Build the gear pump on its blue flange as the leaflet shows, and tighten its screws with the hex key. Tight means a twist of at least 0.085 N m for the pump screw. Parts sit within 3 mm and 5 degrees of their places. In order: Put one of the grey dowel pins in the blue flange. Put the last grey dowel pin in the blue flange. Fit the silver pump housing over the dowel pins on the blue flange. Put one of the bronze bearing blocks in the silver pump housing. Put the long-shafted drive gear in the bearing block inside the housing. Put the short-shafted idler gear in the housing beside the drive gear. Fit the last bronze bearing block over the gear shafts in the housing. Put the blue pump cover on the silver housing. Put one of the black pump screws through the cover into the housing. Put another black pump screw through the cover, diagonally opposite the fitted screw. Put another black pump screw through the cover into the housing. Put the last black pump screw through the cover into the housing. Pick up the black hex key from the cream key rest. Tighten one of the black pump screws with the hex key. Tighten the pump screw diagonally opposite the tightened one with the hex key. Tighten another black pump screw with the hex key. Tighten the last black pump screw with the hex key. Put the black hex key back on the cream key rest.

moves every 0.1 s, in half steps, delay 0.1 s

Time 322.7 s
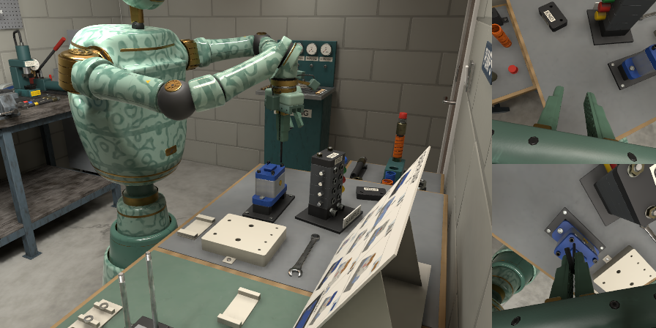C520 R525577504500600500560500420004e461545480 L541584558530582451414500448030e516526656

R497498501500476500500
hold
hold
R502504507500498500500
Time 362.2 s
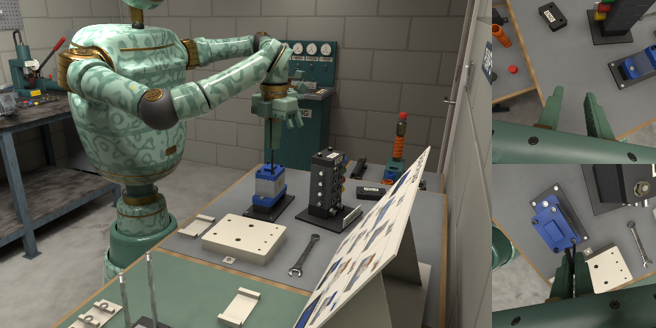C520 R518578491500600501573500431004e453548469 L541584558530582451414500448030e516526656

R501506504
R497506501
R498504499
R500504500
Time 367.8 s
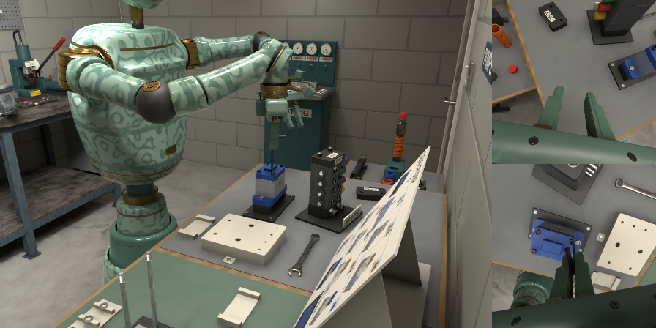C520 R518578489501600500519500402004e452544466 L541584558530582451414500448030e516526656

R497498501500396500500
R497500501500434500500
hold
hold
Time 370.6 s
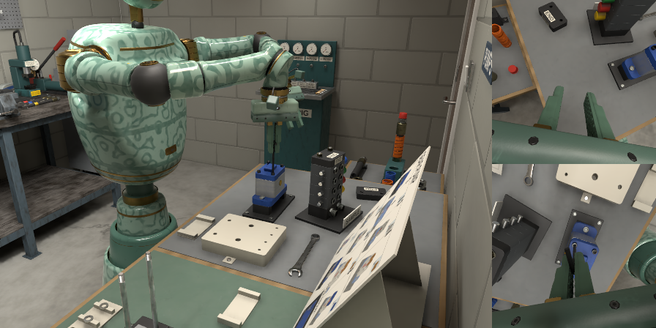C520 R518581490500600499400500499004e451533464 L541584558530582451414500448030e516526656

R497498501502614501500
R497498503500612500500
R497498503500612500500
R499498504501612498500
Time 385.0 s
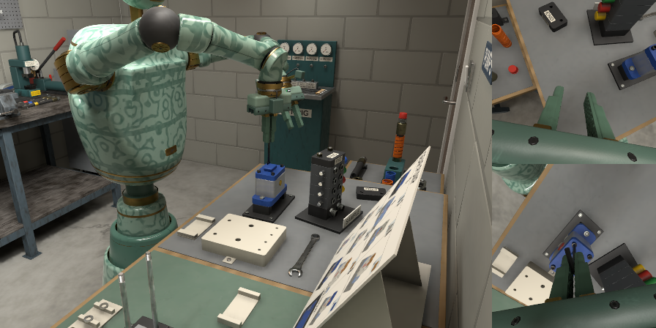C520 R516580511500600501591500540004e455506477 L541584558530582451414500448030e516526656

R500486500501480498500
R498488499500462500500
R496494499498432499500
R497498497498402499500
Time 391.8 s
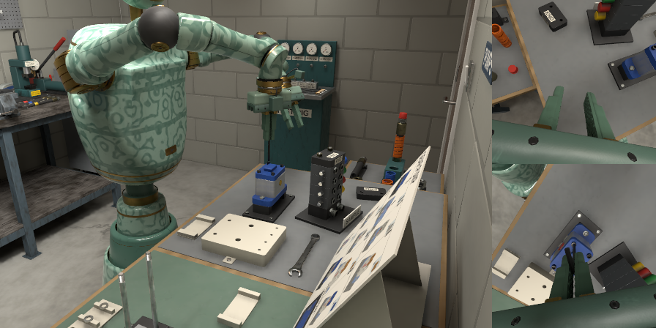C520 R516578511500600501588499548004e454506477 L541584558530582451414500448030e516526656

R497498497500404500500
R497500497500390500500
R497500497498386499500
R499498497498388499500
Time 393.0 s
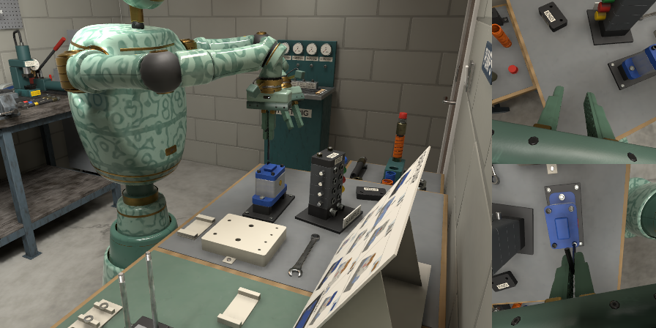C520 R516578509500600500402500520004e455527469 L541584558530582451414500448030e516526656

R502500501500388500500
R502500501500388500500
R500500500499388497500e503524503
R499498502499386497500
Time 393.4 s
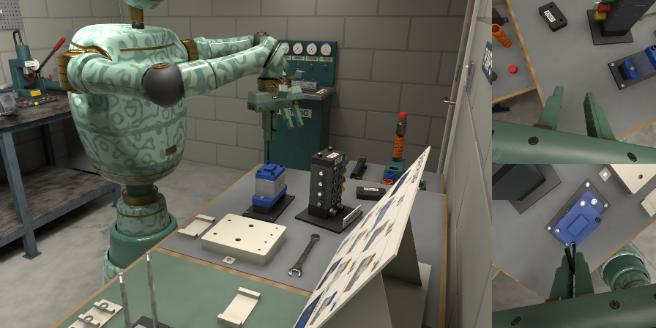C520 R516578508501600500427500432004e456536470 L541584558530582451414500448030e516526656

R499498502500386500500
R499500502500388500500
R499500502501390498500
R497498501500386500500
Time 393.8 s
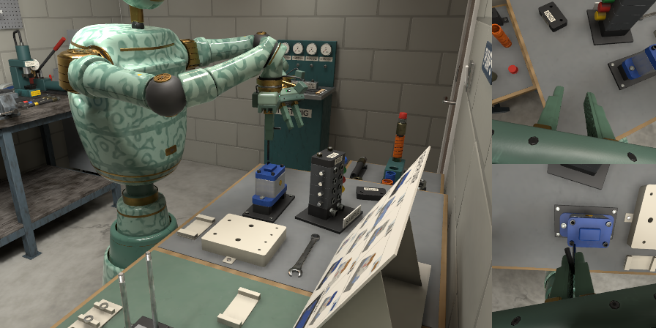C520 R516578509501600501503501400004e456543472 L541584558530582451414500448030e516526656

R497498501498386499500
R497500501499386497500e502516507
R497500501500394500500
R498498499500434500500
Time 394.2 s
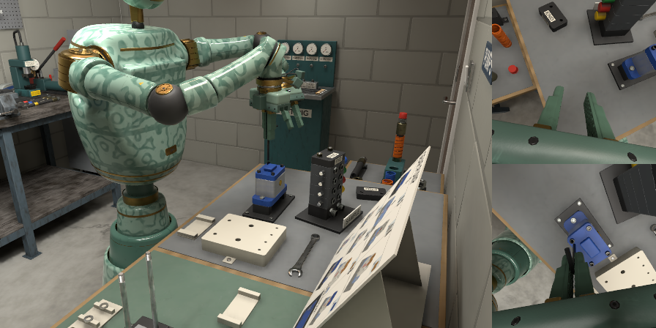C520 R516577509501600501571500429004e457546473 L541584558530582451414500448030e516526656

hold
hold
R497500501500500500500
hold
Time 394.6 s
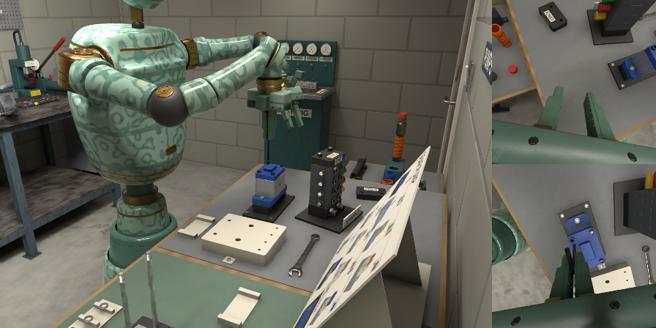C520 R516577509501600501583500444004e457548474 L541584558530582451414500448030e516526656

R500502506500498500500
R502506511500496500500
R503508510
R501506504
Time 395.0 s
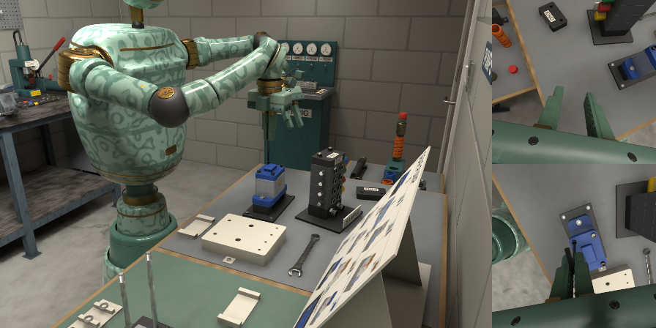C520 R516579510501600501584500445004e457548475 L541584558530582451414500448030e516526656

R497504501
R498504499
R500506500
R500504500500508500500
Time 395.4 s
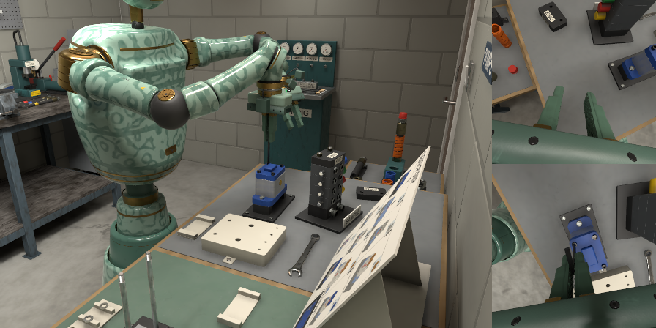C520 R516580510501600501584500445004e457550476 L541584558530582451414500448030e516526656

R500502500500548500500
R500500500500592500500
R501500498500612500500
R501500498500616500500
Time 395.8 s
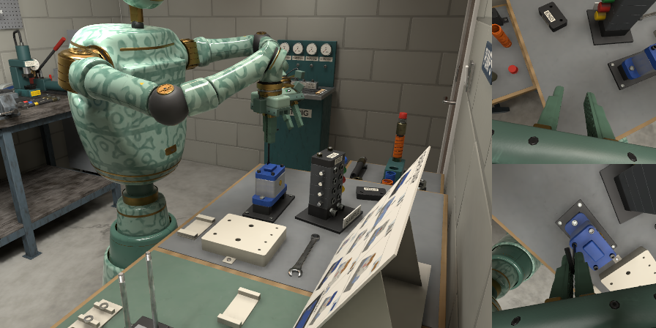C520 R517580510501600501550500413004e457547474 L541584558530582451414500448030e516526656

R499500497499616502500
R499500497499616502500e497470490
R497500497500616500500
R497500497500616500500
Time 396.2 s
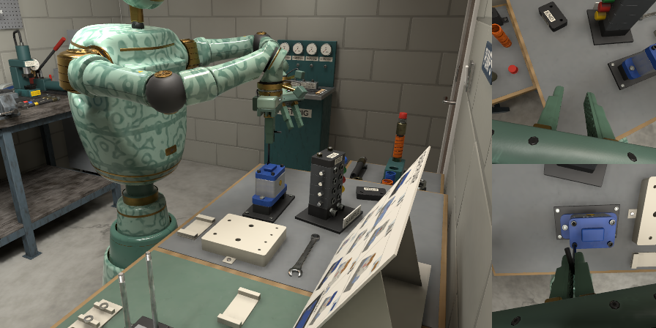C520 R517580510501600500454500411004e456537471 L541584558530582451414500448030e516526656

R496500499499616502500
R496500499499618502500
R496500499500618500500
R496500501502618501500
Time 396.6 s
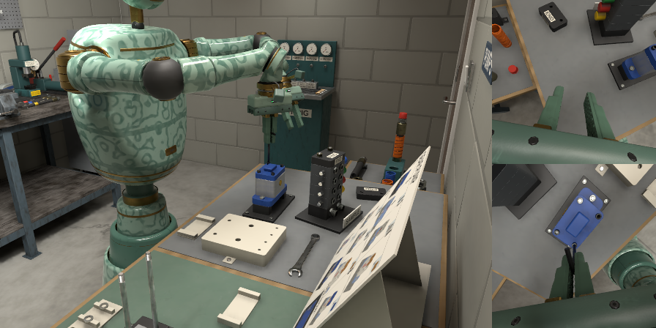C520 R516580509501600499405500469004e456531470 L541584558530582451414500448030e516526656

R496500501502616501500
R497500501499616502500
R497500503499616502500
R497498503500616500500
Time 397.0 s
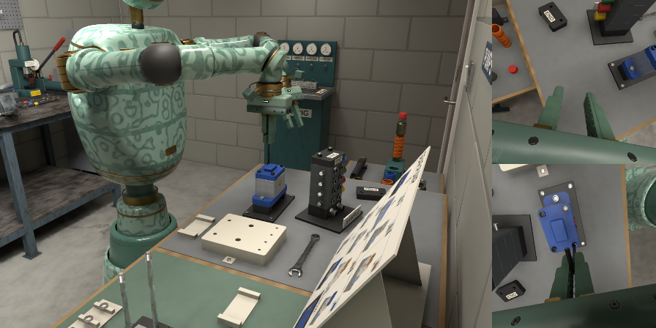C520 R516581509499600499416500554004e455523470 L541584558530582451414500448030e516526656

R497500503500616500500
R499498504502618501500
R499498504502618501500
R499498504502618501500
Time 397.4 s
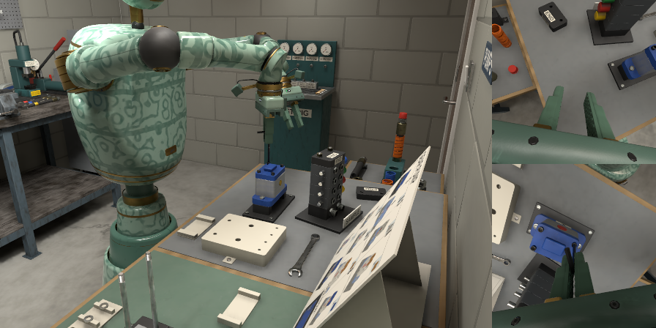C520 R515581510499600500488500599004e455516472 L541584558530582451414500448030e516526656

R499498504500616500500
R501498504500616500500
R501498503500616500500
R501498503502608501500e500480513
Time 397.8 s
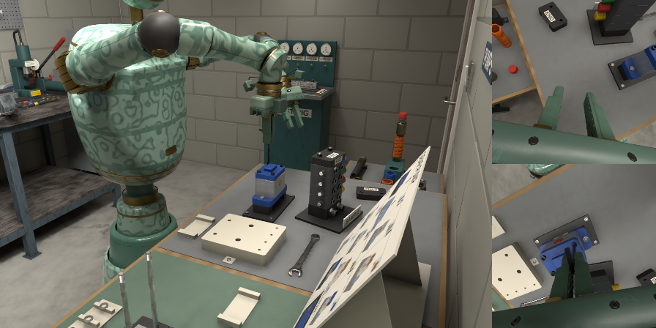C520 R516581510499600501569500573004e455508475 L541584558530582451414500448030e516526656

R499494502500564500500
R499490502500512500500
R500486500500480500500
R498488499500462500500
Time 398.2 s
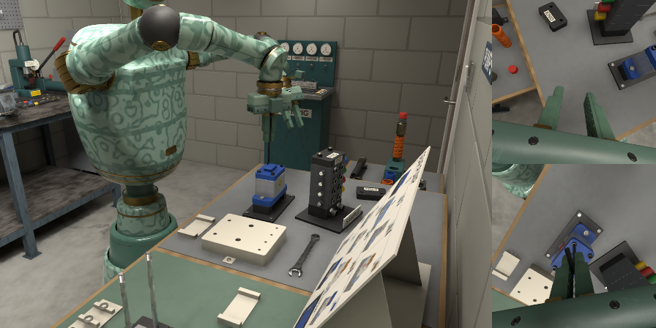C520 R516579511499600501590500544004e455505477 L541584558530582451414500448030e516526656

R497494497500432500500
R497498497500404500500
R497498497500390500500
R497498497500388500500
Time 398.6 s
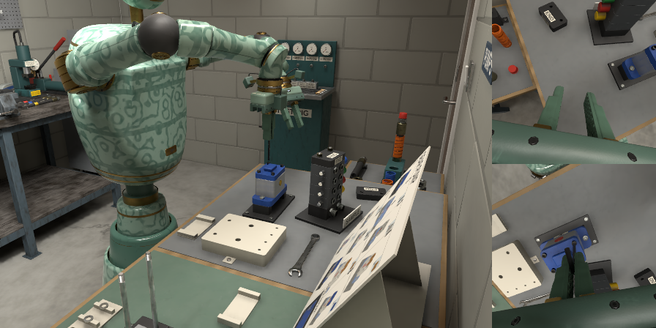C520 R515578510499600501550500586004e454509475 L541584558530582451414500448030e516526656

R497500497500388500500
R499500496500388500500
R499500496500388500500
R499500497500388500500
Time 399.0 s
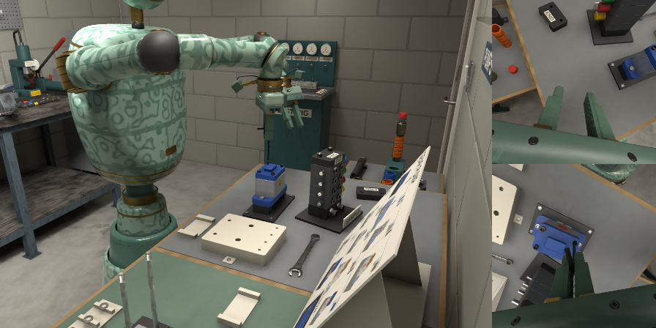C520 R515578509499600500468499595004e455518471 L541584558530582451414500448030e516526656

R499498497501388498500
R501498496501388498500
R501500498498388499500
R501500498498388499500
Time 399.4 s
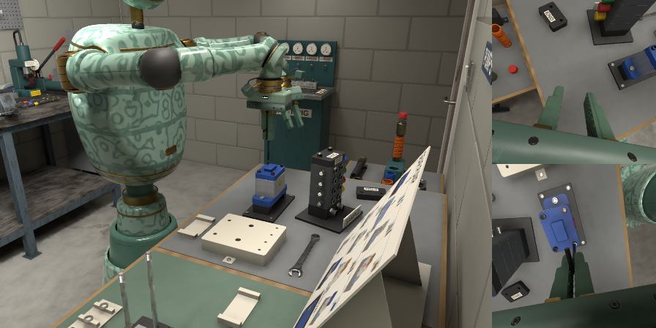C520 R516578509499600500408500539004e455525469 L541584558530582451414500448030e516526656

R502500501500386500500
R501500498500386500500
R500498500501388498500
R501498503501388498500e501524503
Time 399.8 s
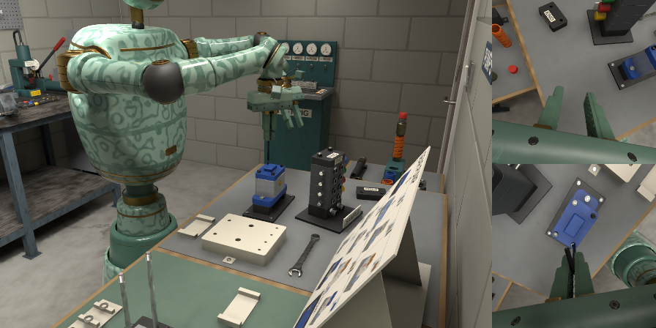C520 R516578508500600499410500456004e456533470 L541584558530582451414500448030e516526656

R501500503500388500500
R500500500498388499500
R499498502501388498500
R497498501501388498500
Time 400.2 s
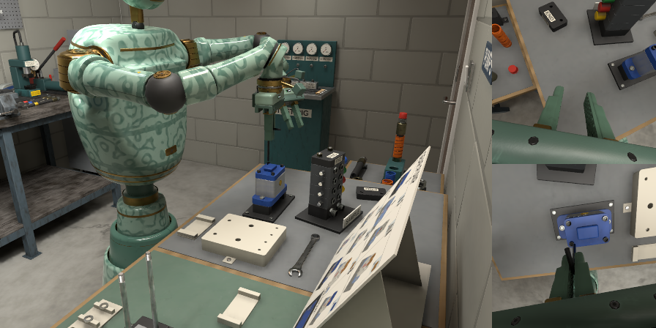C520 R516578508501600500475500403004e456539471 L541584558530582451414500448030e516526656

R497500501500388500500
R497500501500388500500
R497498503500386500500e502514507
R497498501498396499500
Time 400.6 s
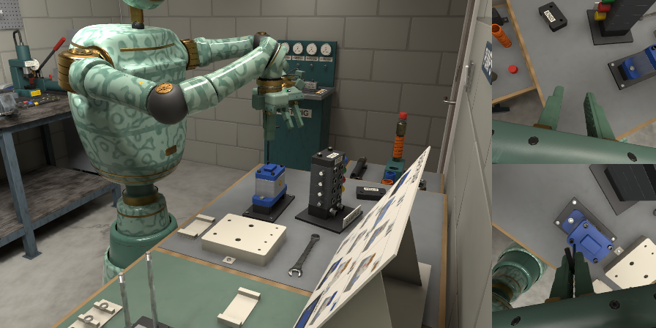C520 R516578509501600501565500424004e457546473 L541584558530582451414500448030e516526656

R498498499500434500500
hold
R499500502500498500500
hold
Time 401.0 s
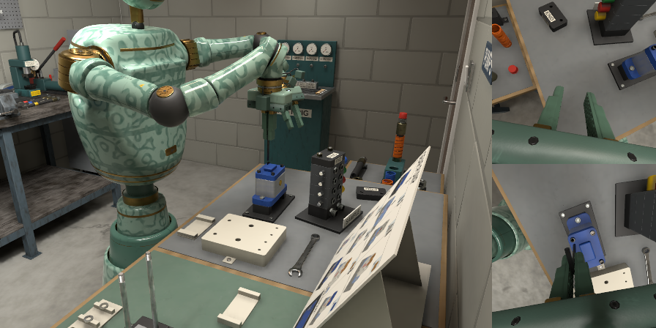C520 R516578509500600501584500446004e457548474 L541584558530582451414500448030e516526656

hold
R500502506501496498500
R502506511501494498500
R501508509
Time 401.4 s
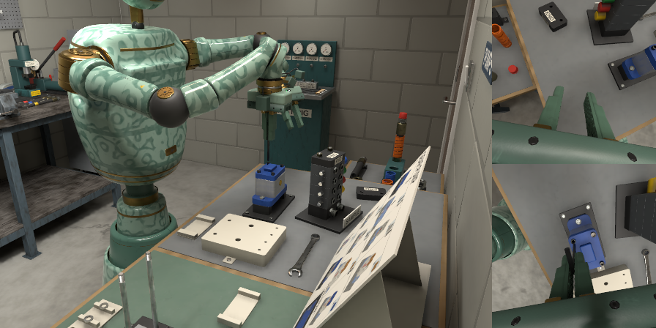C520 R516579510501600501585500448004e457549475 L541584558530582451414500448030e516526656

R501506504
R499506502
R498504499
R498504499
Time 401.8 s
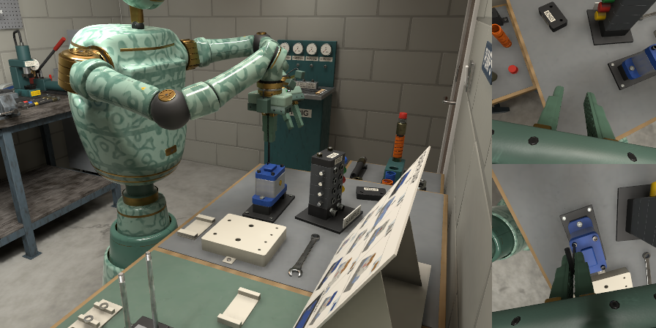C520 R517580511501600501585500448004e457550476 L541584558530582451414500448030e516526656

R500504500500506500500
R500502500500544500500
R500500500500586500500
R501500498500604500500
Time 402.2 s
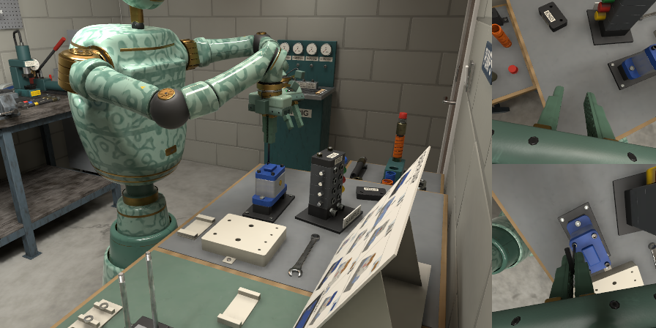C520 R517580511501600501571500430004e457549475 L541584558530582451414500448030e516526656

R501500498500608500500
R499500497500608500500
R499500497500608500500
R499500497502608501500
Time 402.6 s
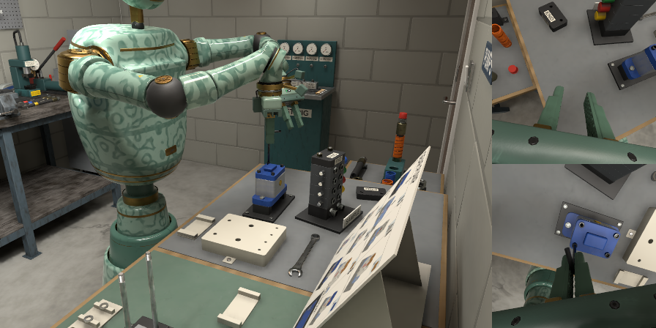C520 R517581510502600500498500400004e456542472 L541584558530582451414500448030e516526656

R499500497501606503500
R497500497499606502500
R496500499500606500500
R496500499500606500500
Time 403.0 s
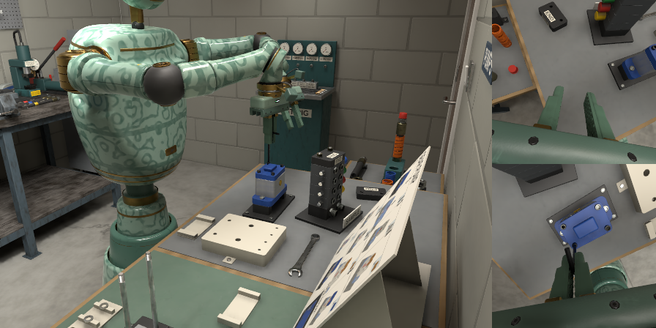C520 R517581509501600499426501433004e456534470 L541584558530582451414500448030e516526656

R496500499501608503500
R496500501501610503500
R497500501500608500500
R497500503500608500500
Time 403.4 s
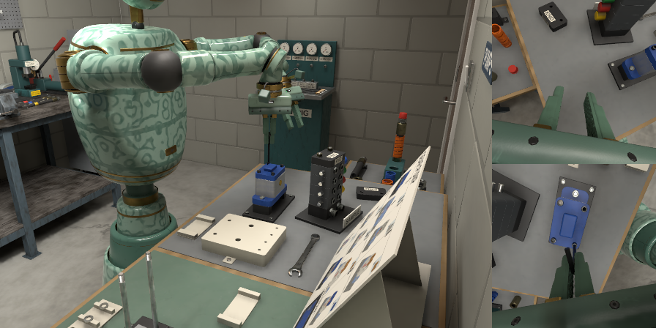C520 R516581509500600499400500508004e455527470 L541584558530582451414500448030e516526656

R497500503500608500500
R497500503502608501500
R497500503502608501500
R499500504502608501500
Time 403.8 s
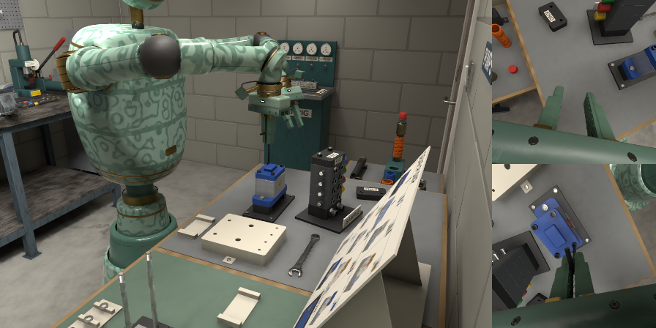C520 R515581510500600499446500584004e455518471 L541584558530582451414500448030e516526656

R499500504500608500500
R499500504500608500500
R499500502502604501500
R501500503502594501500
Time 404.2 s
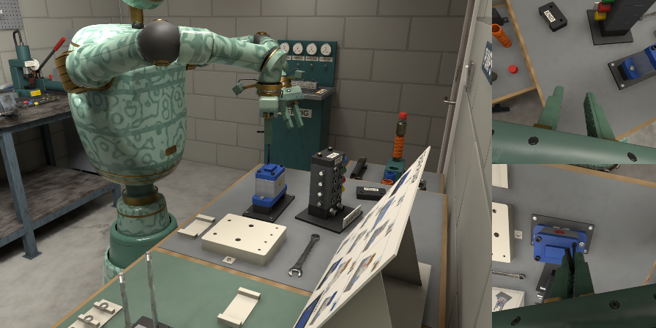C520 R515581510499600500515500599004e455513473 L541584558530582451414500448030e516526656

R501500503500580500500
R499500502500562500500
R499500502501546498500
R499500502500526500500
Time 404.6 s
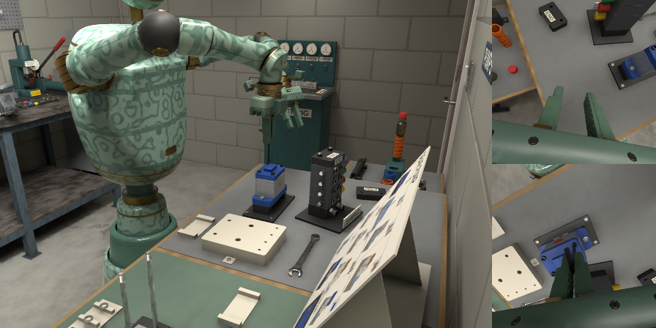C520 R516581510499600501565500576004e455508476 L541584558530582451414500448030e516526656

R500500500500510500500
hold
hold
R500494500500494500500
R500490500500490500500
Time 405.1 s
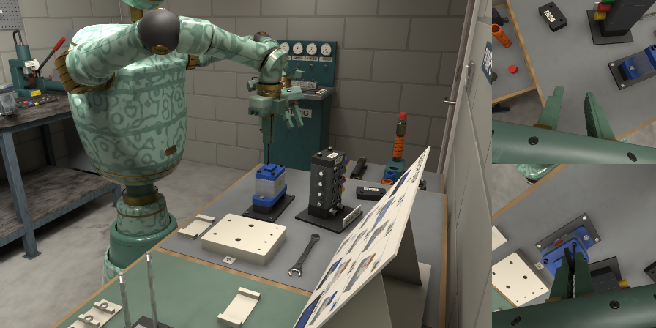C520 R516581510499600501570500572004e455507476 L541584558530582451414500448030e516526656

R499480502500492500500
R497474501501492498500
R494476500506476496500
R490482499511452491500
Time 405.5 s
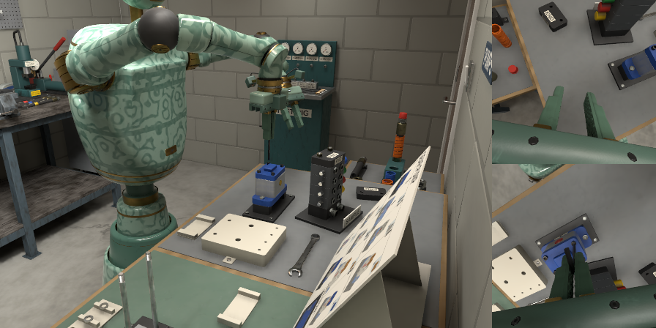C520 R515577511500600502563499577004e453506475 L541584558530582451414500448030e516526656

R482496496518428485500
R473506497520412477500
R472512497520404471500
R472514497517404468500
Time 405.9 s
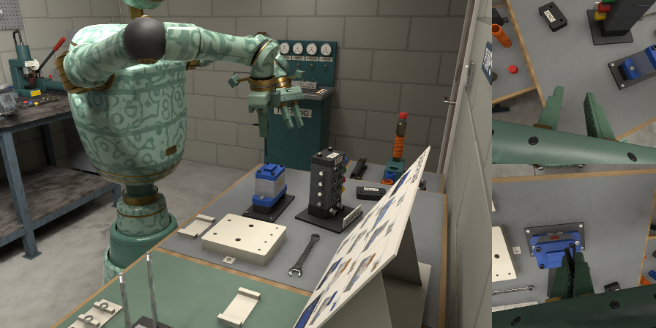C520 R511576510509598517511482598004e445516460 L541584558530582451414500448030e516526656

R473518499515404463500e450568443
R473520499513406456500 L497498497500502500506
R475518498509410450500 L479496482496508499500
R473518497507412448500 L456494462490516499500
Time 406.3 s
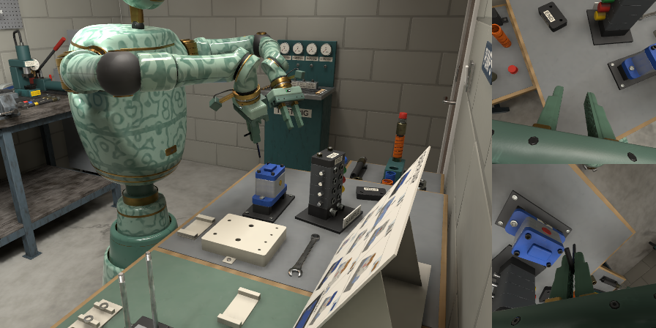C520 R505580510518591537439481577004e433532449 L540583557529582450414500449036e516526655

R473520497505412442500 L432490439481532500500
R475520498502416437500 L416488425473548499500
R475520498500420432500 L408490418467558497500
R475518498499422430500 L404492417465564499500e512530472
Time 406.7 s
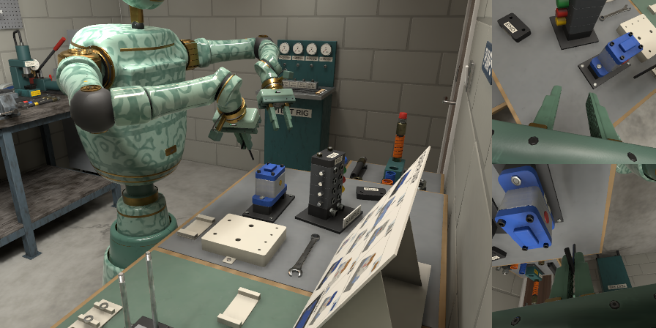C520 R501584509526581552405511530004e424544445 L527582545517574435405495470036e517530653

R476518496497426427500 L403496418463566498500e514530460
R476518496495432422500 L407502420463564498500
R476518496494438420500 L418512425466554499500
R475518498492442419500 L430520434473544499500
